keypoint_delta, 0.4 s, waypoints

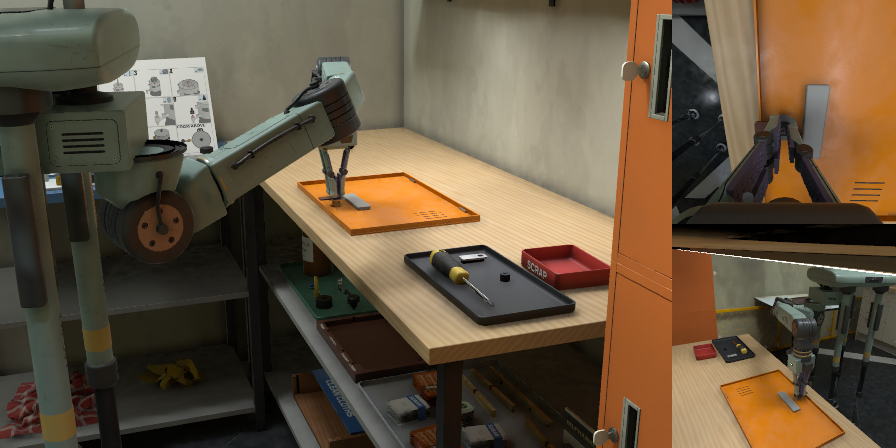R -9 436 1733, 0 100 0, 95 0 31, 7. Base. Camera 482, -1 29 96, 100 2 0

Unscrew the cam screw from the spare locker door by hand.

R499500501514500489485500511
